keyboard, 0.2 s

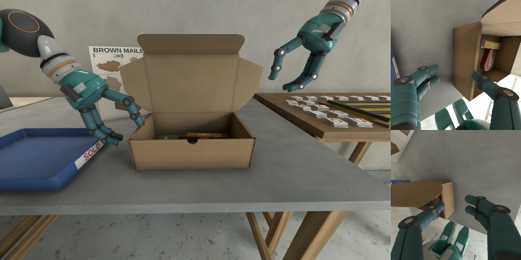R 230 51 397, -49 87 -1, 87 49 2, 38, tips 0 -30 146, 12 25 146, -12 25 147. L -168 153 314, 57 82 3, 82 -57 -1, 62, tips 0 40 146, 12 -39 147, -12 -39 147. Base. Head 0 26. Camera 219, 0 44 90, 100 0 0

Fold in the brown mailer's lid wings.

R> a12 f27 w31 l3 x6 thumb 0 2 -1 index 0 -2 0 middle 0 -4 0 L> x15
